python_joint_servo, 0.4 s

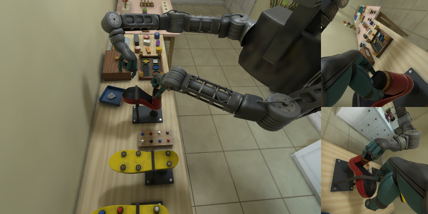R joints 82 48 -64 53 116 -97 -114, 632 -373 270, 35 17 -92, -43 90 0, 36, tips 14 11 124, 15 82 126, 6 43 74, -10 40 66. L joints 87 -7 -89 57 111 -53 -72, 544 -246 203, 34 -20 -92, 50 87 -1, 29, tips 15 -16 125, 15 -76 126, 6 -43 74, -10 -40 66. Torso joints 376. Base. Camera 863 200 804, -38 -47 -80, -82 56 6
right.servo_j([1.424, 0.844, -1.109, 0.923, 2.023, -1.694, -1.992])
right.gripper.move(0.036)
right.move_thumb(0.014, 0.011, 0.124)
right.move_index(0.015, 0.082, 0.126)
right.move_middle(0.006, 0.043, 0.074)
right.move_ring(-0.010, 0.040, 0.066)
left.servo_j([1.514, -0.123, -1.549, 0.986, 1.937, -0.920, -1.264])
left.gripper.move(0.029)
left.move_thumb(0.015, -0.016, 0.125)
left.move_index(0.015, -0.076, 0.126)
left.move_middle(0.006, -0.043, 0.074)
left.move_ring(-0.010, -0.040, 0.066)
torso.move(0.376)
base.move(0.000, 0.000, 0.000)

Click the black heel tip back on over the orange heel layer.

right.gripper.move(0.037)
left.gripper.move(0.009)
left.move_thumb(0.015, -0.027, 0.123)
left.move_index(0.016, -0.065, 0.124)
left.move_middle(0.006, -0.043, 0.071)
left.move_ring(-0.010, -0.040, 0.063)
